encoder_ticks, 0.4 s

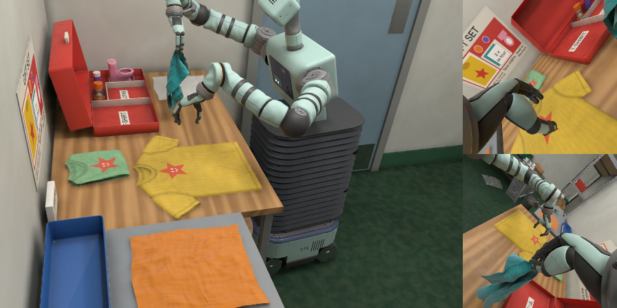R joints 112 58 -53 83 147 -101 10, 550 -81 1082, 0 0 -100, 17 98 0, 0, tips 13 37 103, 18 47 105, 4 45 104. L joints 84 70 -45 109 98 -93 70, 594 196 931, -1 0 -100, -96 26 1, 48, tips 13 -9 104, 18 -70 106, 4 -70 106. Torso joints 120. Base. Camera 985 1469 1671, -34 -77 -55, -93 36 7
3327,2706,1449,2997,3725,898,2166,0,13,37,103,18,47,105,4,45,104,3002,2845,1540,3292,3162,987,2849,48,13,-9,104,18,-70,106,4,-70,106,120,0,0,2048

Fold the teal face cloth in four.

3327,2706,1449,2997,3725,898,2166,0,14,45,100,17,39,103,4,43,103,3002,2845,1540,3292,3162,987,2849,48,13,-10,104,18,-70,106,4,-71,106,120,0,0,2048
